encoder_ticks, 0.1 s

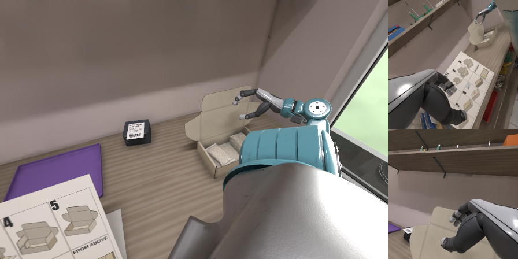R joints -22 18 95 108 106 -78 -23, 192 -590 262, 75 25 -61, 64 -46 61, 40, tips 15 19 124, 21 74 125, 4 75 125. L joints 46 68 -12 127 104 -80 -12, 380 241 320, 6 -12 -99, -46 88 -14, 49, tips 15 -15 124, 21 -79 125, 4 -79 126. Torso joints 318. Base. Head -62 40. Camera 104 -76 583, 36 -68 -64, -88 -47 0
1798,2254,3124,3280,3258,1166,1792,40,15,19,124,21,74,125,4,75,125,2572,2823,1913,3496,3234,1142,1917,49,15,-15,124,21,-79,125,4,-79,126,318,0,0,2048,1343,2504

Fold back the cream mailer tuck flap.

1821,2251,3068,3329,3227,1197,1821,40,15,19,124,21,73,125,4,75,125,2572,2823,1913,3496,3234,1142,1916,49,15,-15,124,21,-79,125,4,-79,126,318,-8,-8,2024,1343,2504
